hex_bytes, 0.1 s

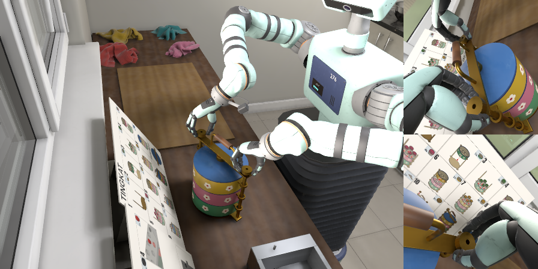R 31 583 741, 1 100 0, -99 1 -15, 25, tips 12 20 104, 18 57 106, 3 57 105. L 151 583 593, 0 100 0, 83 0 -56, 25, tips 15 -20 105, 18 -58 106, 4 -56 105. Base. Camera 796, 3 62 78, 100 -5 0

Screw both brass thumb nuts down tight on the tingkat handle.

8008008007FC7F874FA0A7FF7E280080382480180082180280080080080680374D9E77FB81E8008007DE8018007DE802800800800
